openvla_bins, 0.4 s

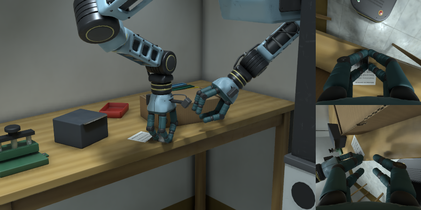R 133 25 1369, -73 68 1, 64 68 36, 20, tips 19 -18 131, 19 18 131, -19 18 131, -19 -18 131. L 14 92 1302, 3 96 28, -51 25 -82, 0, tips 19 5 131, 19 -7 131, -19 -7 129, -19 6 130. Base. Camera 1274, -2 -96 -28

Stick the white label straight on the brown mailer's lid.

128 128 128 128 128 128 46 128 128 128 128 128 128 128 128 128 128 128 128 128 126 128 122 131 118 0 128 128 128 128 128 128 128 128 128 128 128 128 128 128 128
